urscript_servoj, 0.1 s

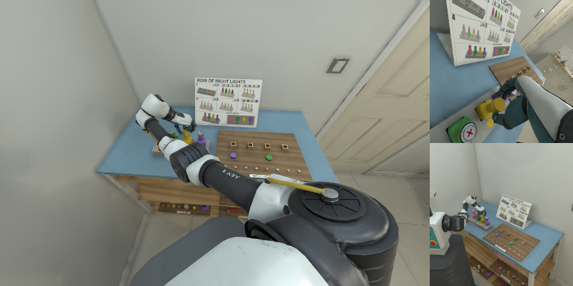R joints 57 -14 35 -43 -104 104, 604 -198 148, -1 1 -100, -15 -99 -1, 37, tips 14 21 124, 24 73 125, 6 73 125, -10 42 56, -22 42 51. Torso joints 440. Base. Head -32 49. Camera 61 -43 680, 56 -34 -76, -52 -85 0
servoj([0.9976, -0.2358, 0.6176, -0.7466, -1.8183, 1.8102])
rq_move(157)
set_thumb([0.014, 0.021, 0.124])
set_index([0.024, 0.073, 0.125])
set_middle([0.006, 0.073, 0.125])
set_ring([-0.010, 0.042, 0.056])
set_little([-0.022, 0.042, 0.051])
set_torso([0.440])
set_base([0.000, 0.000, 0.0000])
set_head([-0.5506, 0.8542])

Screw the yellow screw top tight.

servoj([0.8355, -0.2502, 0.9165, -0.8219, -1.7094, 1.4370])
rq_move(154)
set_index([0.024, 0.074, 0.125])
set_ring([-0.010, 0.041, 0.059])
set_little([-0.021, 0.040, 0.056])
set_base([0.000, 0.000, 0.0002])
